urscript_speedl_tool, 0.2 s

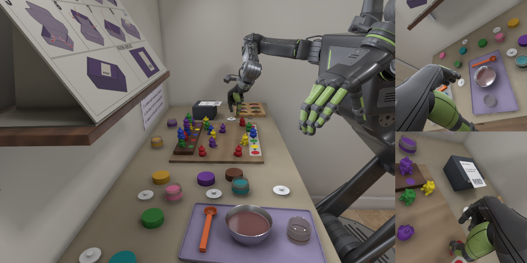R 146 367 1155, -2 100 0, -40 -1 92, 22, tips 15 21 124, 15 73 125, 6 43 74, -10 40 66, -22 39 60. L 248 185 477, 0 100 0, 99 0 15, 96, tips 15 12 123, 21 -106 124, 4 -106 125, -13 -107 122, -28 -104 102. Base. Camera 458, -2 37 93, 100 6 0

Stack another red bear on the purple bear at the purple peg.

speedl(in_tool([-0.116, -0.019, 0.021, 0.00, 0.00, 0.07]), a=5) # right
rq_move(197) # right
set_thumb([0.000, 0.000, 0.000]) # right
set_index([0.000, 0.000, 0.000]) # right
set_middle([0.000, 0.000, 0.000]) # right
set_ring([0.000, 0.000, 0.000]) # right
set_little([0.000, 0.000, 0.000]) # right
speedl(in_tool([0.001, 0.004, -0.001, 0.00, 0.00, 0.00]), a=5) # left
rq_move(0) # left
set_thumb([0.000, 0.000, 0.000]) # left
set_index([0.000, 0.000, 0.000]) # left
set_middle([0.000, 0.000, 0.000]) # left
set_ring([0.000, 0.000, 0.000]) # left
set_little([0.000, 0.000, 0.000]) # left
set_base([0.000, 0.000, 0.00])
